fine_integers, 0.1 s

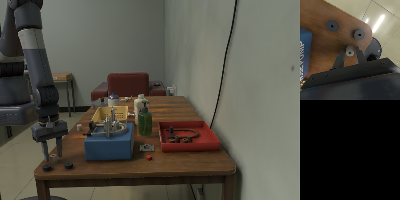R 311 -243 28, 0 0 -100, -76 -65 0, 36. Base. Camera 650 -1049 414, 2 97 -23, 100 -3 -2
31110,-24338,2795,-28540,13095,18,3598,0,0,0

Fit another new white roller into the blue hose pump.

31066,-24313,2748,-28537,13096,18,0,-3,-1,-1
